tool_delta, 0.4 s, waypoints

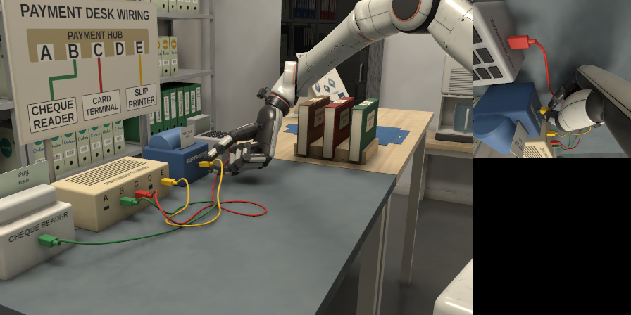R -57 303 1076, -91 19 -36, 25 96 -12, 0, tips 21 63 175, 22 91 178, 10 64 89, -14 61 79, -31 60 72. Base. Camera 1223, 0 27 96, 100 0 0

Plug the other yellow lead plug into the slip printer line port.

R503502503501500501500t504528487i505470489m500500500r500500500l501500500 B500500500
